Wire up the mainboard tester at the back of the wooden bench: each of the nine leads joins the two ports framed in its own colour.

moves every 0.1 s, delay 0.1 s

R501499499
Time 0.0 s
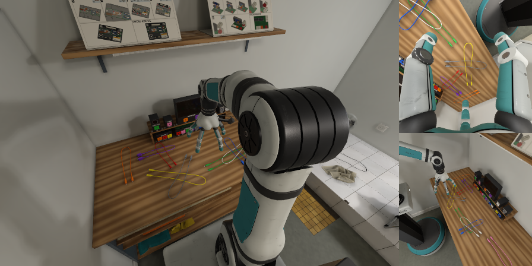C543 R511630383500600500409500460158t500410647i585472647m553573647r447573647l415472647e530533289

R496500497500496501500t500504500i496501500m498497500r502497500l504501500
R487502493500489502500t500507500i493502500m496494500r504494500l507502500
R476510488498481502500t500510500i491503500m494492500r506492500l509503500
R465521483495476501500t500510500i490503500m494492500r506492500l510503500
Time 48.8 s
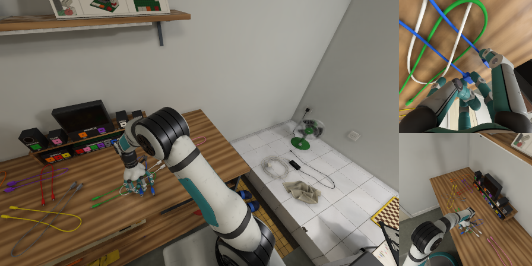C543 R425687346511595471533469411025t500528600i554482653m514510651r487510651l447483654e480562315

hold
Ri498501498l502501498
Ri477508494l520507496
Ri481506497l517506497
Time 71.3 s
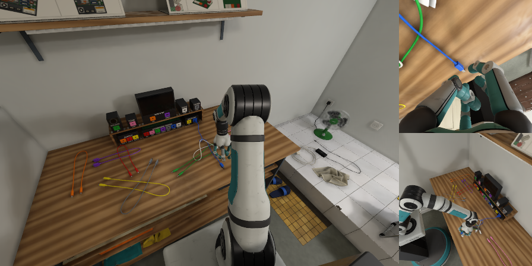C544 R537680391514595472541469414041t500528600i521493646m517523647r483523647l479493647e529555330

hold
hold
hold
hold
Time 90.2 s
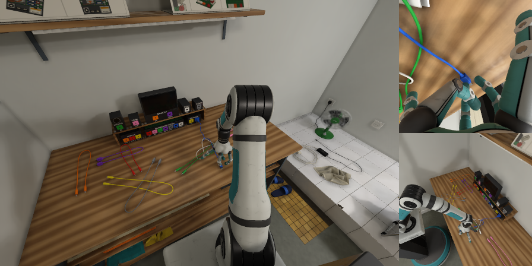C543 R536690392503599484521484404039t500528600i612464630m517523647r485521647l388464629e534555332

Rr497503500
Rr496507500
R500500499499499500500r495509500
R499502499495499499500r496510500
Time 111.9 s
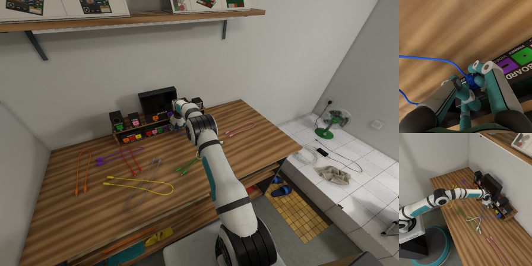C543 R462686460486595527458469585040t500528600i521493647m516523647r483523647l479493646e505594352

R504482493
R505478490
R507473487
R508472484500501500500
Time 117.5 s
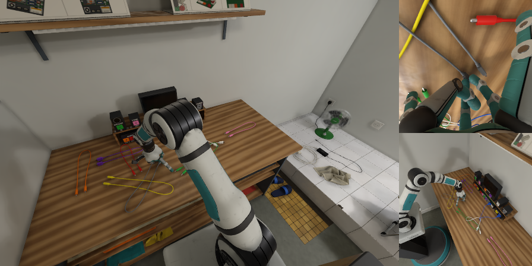C543 R440690388504599515524484596024t500528600i611464629m510513647r491513646l389464630e490561321

R512500497r498502502
R512500496r496503503
R511500497r498502502
R509501497r500499500
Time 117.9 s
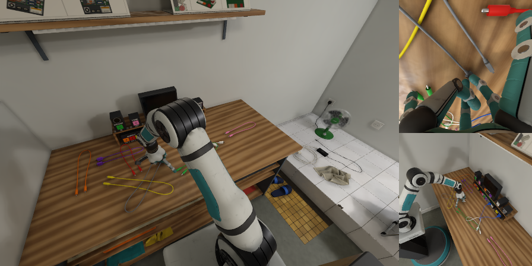C543 R444690386504599515524484596025t500528600i611464629m510513647r490514647l389464630e492560321

R507502498r501499499
R504502499
R503502499r501499499
hold
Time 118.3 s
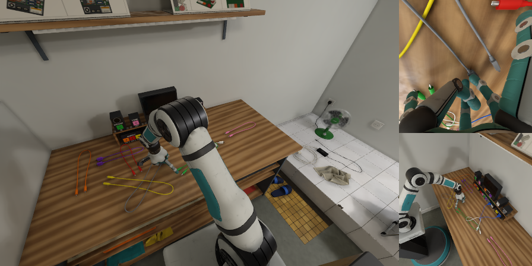C543 R446691386504599515524484596025t500528600i611464629m509513647r490513647l389464630e493559321

hold
Rm500501501
hold
Rm507511500r493510499
Rm506510500
Rm507510499r493511500
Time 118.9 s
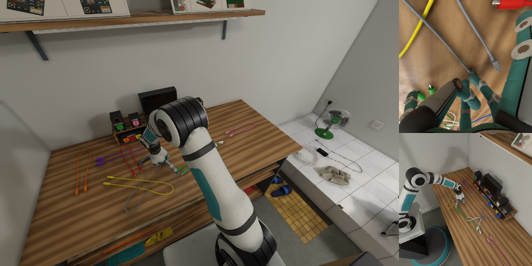C543 R447691386504599515524484596026t500528600i611464629m510514646r489514647l389464630e493559321

Rm507509498r496506501
R501499500m508509498
Rm504505501
Rm500500502
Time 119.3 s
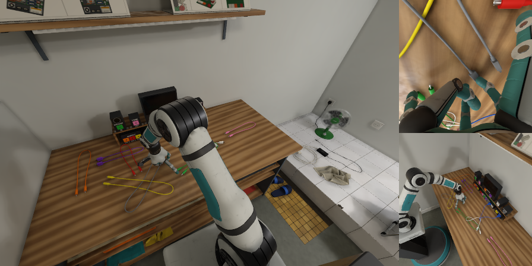C543 R447692386504599515524484596045t500528600i611464629m520527644r483524647l389464630e493559321

hold
hold
hold
hold
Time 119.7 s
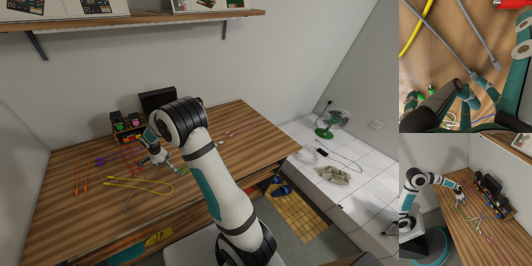C543 R447692386504599515524484596044t500528600i611464629m519526646r483524647l389464630e493559321

R502502499505500499500
R502504498511500498500
R502504497513500497500m499499501
R502504497512500497500
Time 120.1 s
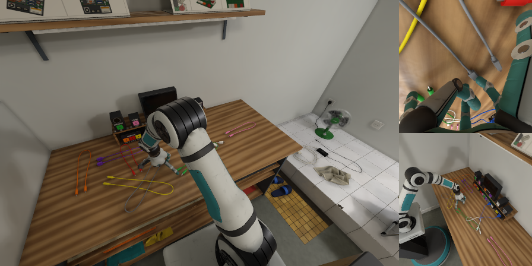C543 R447692386506597523524477594043t500528600i611464629m518525646r483524647l389464630e492558319

R499504498507500498500m499499502
R496503499m498499502
R494503500m499498502
R494503500m501497501
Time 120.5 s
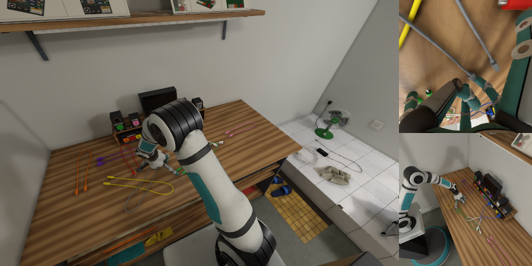C543 R445693386508594534523465591043t500528600i611464629m516526647r483524647l389464630e490558317

R496503497m504496500
R499503495m506495498
R501501496m502498498
Rm499502499
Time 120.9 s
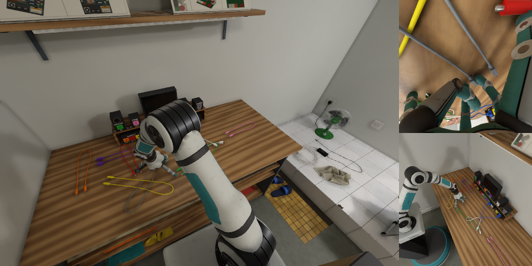C543 R444694385508594533523466591042t500528600i612464629m520521647r483524647l389464630e489559317

hold
Rm498503500
hold
hold
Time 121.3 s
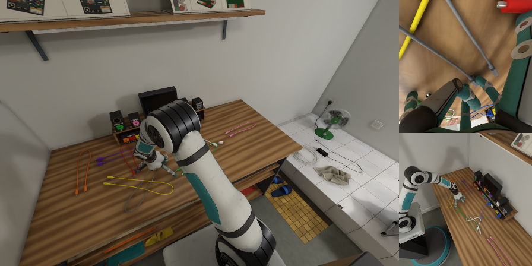C543 R444694385508594533523466591043t500528600i612464629m518524647r483524647l389464630e489559317

hold
hold
R503497499
R505494499499501500500
R507486503493501502500
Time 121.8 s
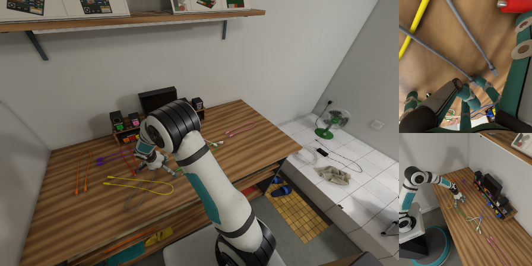C543 R444694384508594533523466591043t500528600i612464629m518525646r483524647l389464630e489559317

R506479507487501504500
R503483506490500503500
R501493501496500501500
hold
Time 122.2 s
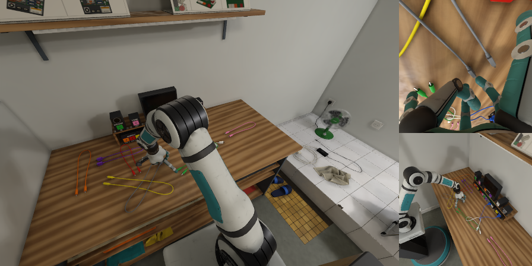C543 R446688386505598521525478594043t500528600i612464629m518525646r483524647l389464630e493557318

hold
R501499500m494491500r506491500
Rm493490501r507490500
Rm493490500r507490500
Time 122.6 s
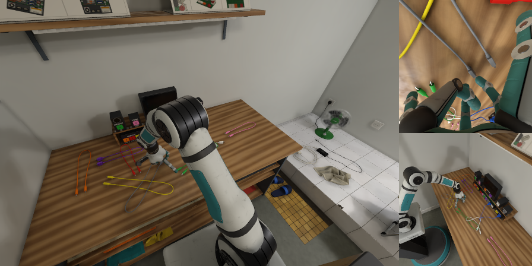C543 R446688386506598520525479595041t500528600i612464629m517524647r483523647l389464630e493557318

hold
hold
hold
Rm499499500
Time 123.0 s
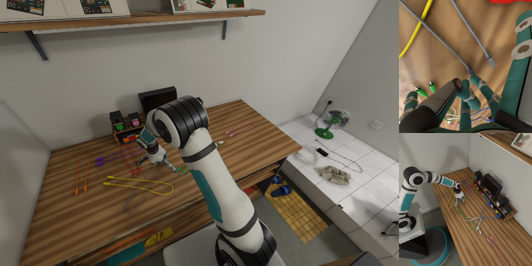C543 R446688386506598520525479595025t500528600i612464629m510514647r490514647l389464630e493557318

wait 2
R500499501497504501500
R499499502494508502500
R500501501496506502500
R501502500
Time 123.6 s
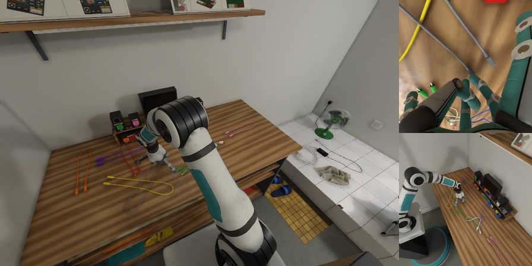C543 R445688386505599516531483594025t500528600i612464629m509513647r490514647l389464630e493558320

R502503499
R501505500
R497504501
R493502502
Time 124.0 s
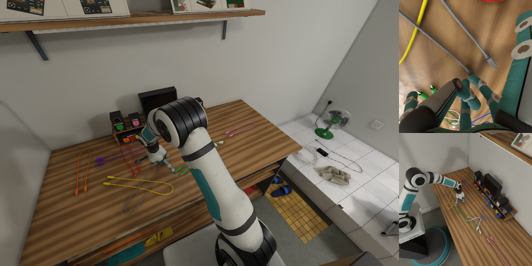C543 R445689387505599515532484593024t500528600i612464629m509513646r490514647l389464630e493559321

R491501502499500500500m503501502
R491501503m506502503
R491501503m508503503
R492501503m504502502
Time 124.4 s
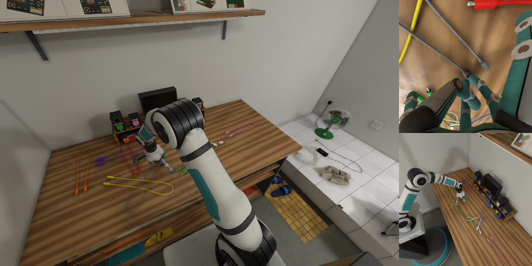C543 R441690388505599514532485593025t500528600i612464629m510513647r490514647l389464630e491561322

R493500502m499500500
R495501501m496499499
R498502501m496499498
R500502501
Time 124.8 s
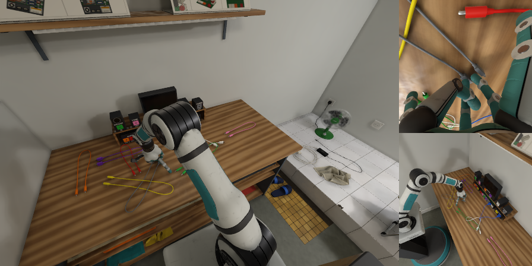C543 R438691389505599514532485593027t500528600i612464629m513514649r490514647l389464630e489564322

Rm499499499r501500500
R501501499
Rr501501500
Rr501502501
Rr500502501
Rr499503501
Rm507510500r494510500
hold
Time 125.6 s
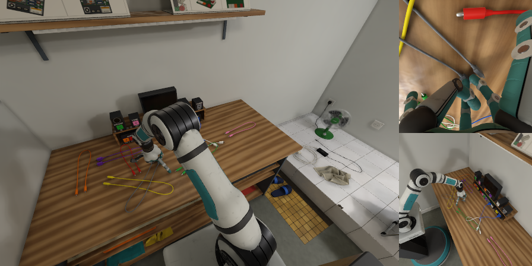C543 R437691389505599514532485593024t500528600i612464629m510513647r491513646l389464630e488564323

Rm507510500r493509499
Rm504506500r492509498
Rr492508498
Rr495505501
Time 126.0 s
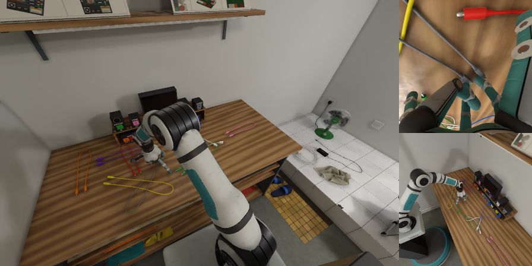C543 R438692389505599514532485593038t500528600i612464629m516522647r486521645l389464630e488564323

Rr499501503
Rr501498503
hold
Rr502498500
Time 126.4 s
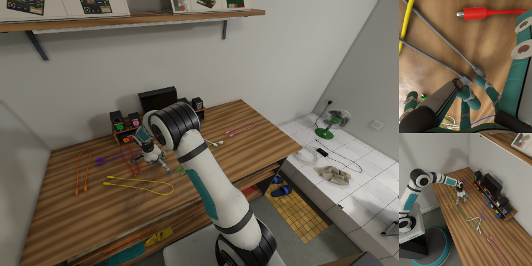C543 R438692389505599514532485593045t500528600i612464629m518525647r480527646l389464630e488564323

hold
Rr502499500
Rr501499500
R501501499503500499500
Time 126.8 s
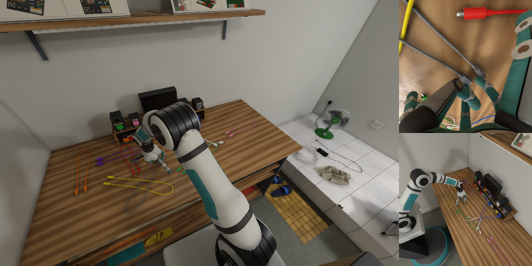C543 R438692389505599514532485593043t500528600i612464629m518525647r482525647l389464630e488564323

R502503498508498498500
R502504497511497497500r499501500
R502505497512497496500
R503504497510497496500r497502501
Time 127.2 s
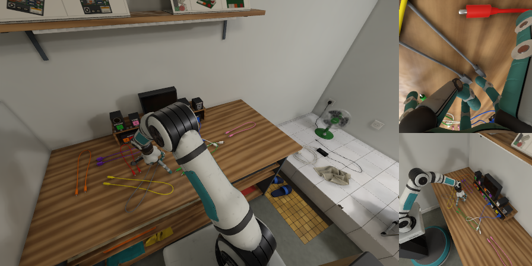C543 R438692389507597522530477593042t500528600i612464629m518525647r483524646l389464630e487563321

R504503496r496503502
R507503496r496503503
R507502497500500501500
R504501496r499500502
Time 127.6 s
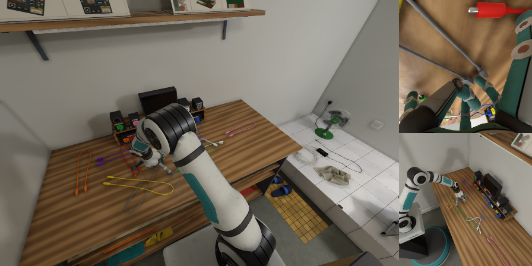C543 R439694388510594533526466590045t500528600i612464629m518525647r480526647l389464630e486562319

R501500493r502498499
R499500492r503497498
Rr503498498
hold
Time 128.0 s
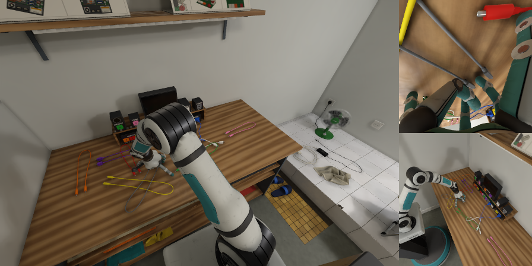C543 R440694386509594533526466590045t500528600i612464629m518525647r480526648l389464630e486562318

hold
hold
hold
R501493499
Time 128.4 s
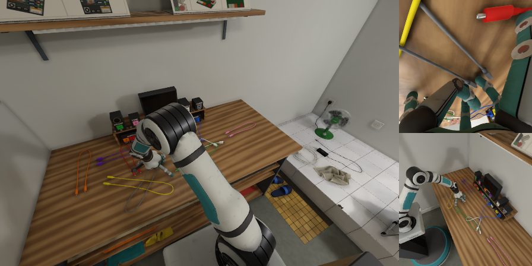C543 R440694385509594533526466590044t500528600i612464629m518525647r482525647l389464630e486562317

R501487499
R501482499
R501480500
R501483500
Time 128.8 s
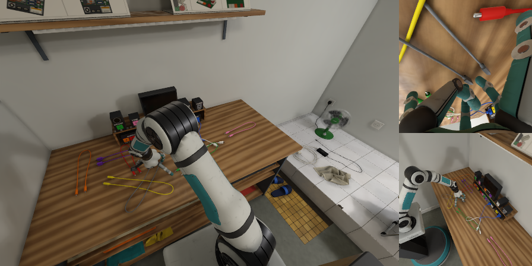C543 R440690385509594533526466590044t500528600i612464629m518525647r482525647l389464630e488559316

R501487500
hold
R501497500
hold
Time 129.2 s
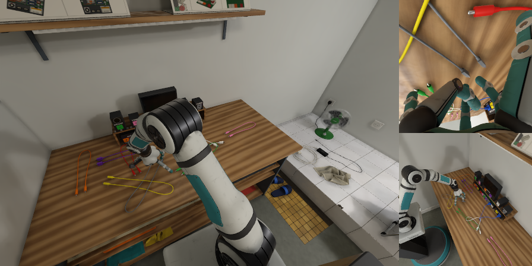C543 R440685385509594533526466590044t500528600i612464629m518525647r482525647l389464630e490557314

hold
Rm493490501r505493500
hold
Rm493490501
Rm495492499
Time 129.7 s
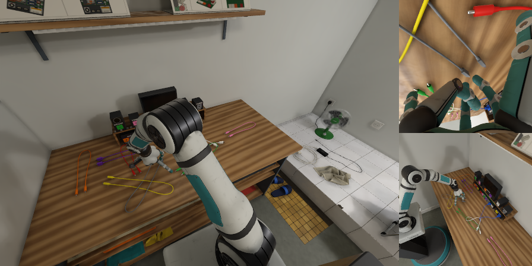C543 R440685385509594533526466590034t500528600i612464629m513518648r485520647l389464630e490557314

hold
hold
Rm499499499
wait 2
R501502502500502500500
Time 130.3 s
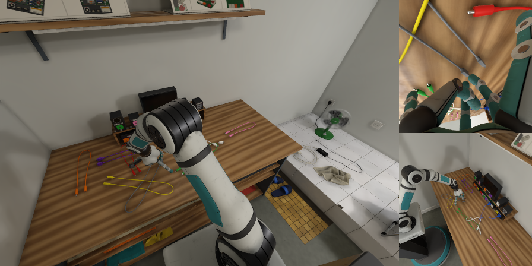C543 R440685385509594533526466590027t500528600i612464629m509511647r487518647l389464630e490557314

R500505504500503500500
R501509503500502500500
R501511500
R501510499
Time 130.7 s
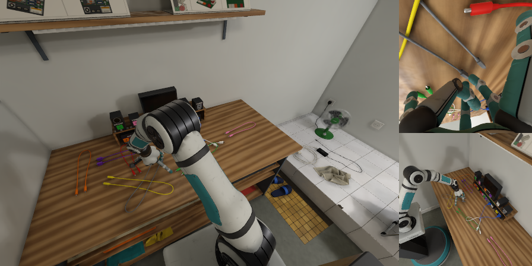C543 R440687387511594532529466590027t500528600i612464629m509511647r487518647l389464630e488559316

R502507499
R506504499
R510502497
R512501496
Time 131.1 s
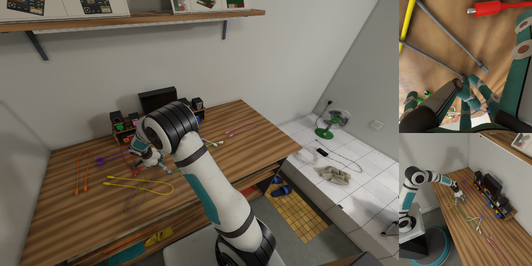C543 R440691387511594533529466589027t500528600i612464629m509511647r488518646l389464630e488560317

R512500496r497500501
R511500496r497500501
R510500496r499500500
R507501498r501500500
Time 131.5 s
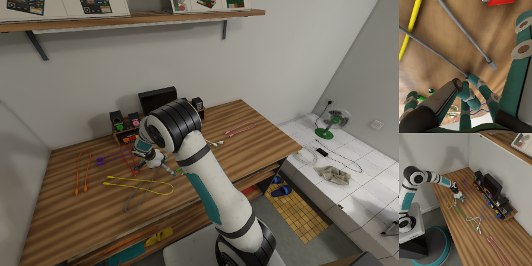C543 R444691385510594533529466589027t500528600i612464629m509511647r486518647l389464630e489558316

R503502499
R495505502
R490507503
R493506502m502500502
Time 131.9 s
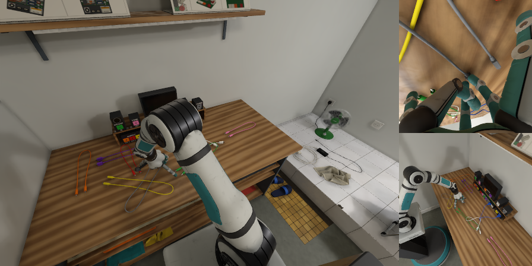C543 R445692385510594533529466589027t500528600i612464629m507512646r486518647l389464630e489559317

Rm505500503r507500498
R501505499m506499503r512498496
Rr514497495
Rm498499500r514496495
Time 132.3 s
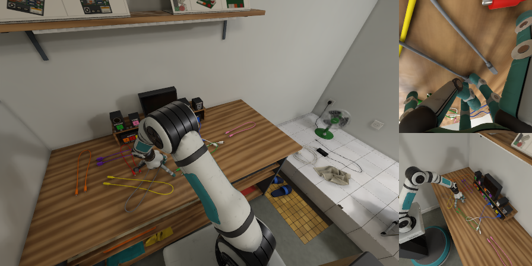C543 R443694386511594533529465589030t500528600i612464629m512511648r485520647l389464630e488560318

Rm492500498r511494495
R502501499m486501495r508492495
R503501498
R504502498
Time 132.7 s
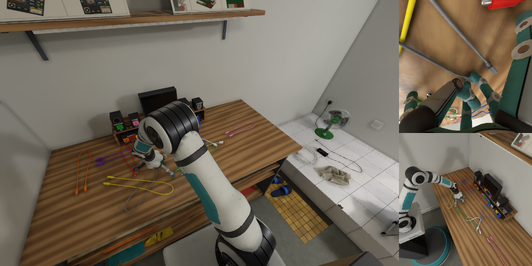C543 R443694386510594533529465589029t500528600i612464629m514510648r490520646l389464630e488560317

R503502498m492505500r495497501
R503502498m488508499r492495501
Rm484509499r490494501
Rm483509498r494492500
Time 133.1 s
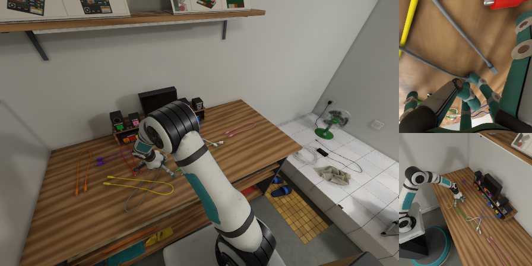C543 R443694385510594533529465589029t500528600i612464629m512510647r487520647l389464630e488560317

Rm485505497r505493498
Rm491498497r517496496
hold
Rm509488498r520495498
